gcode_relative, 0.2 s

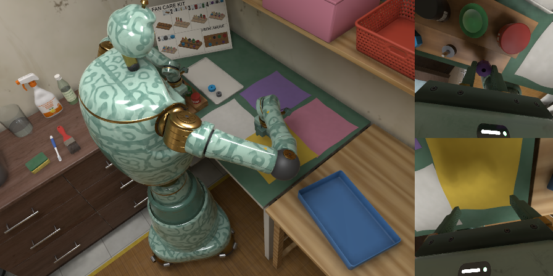R 390 -242 122, 0 0 -100, 0 -100 0, 110. L 274 257 63, 0 -1 -100, 12 -99 1, 31. Base. Camera -168 -846 1237, 27 56 -79, 80 -59 -14

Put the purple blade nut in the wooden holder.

T2 G91 G1 X0.1 Y0.2 Z-9.7 A0.0 B0.0 C0.0 S27.4
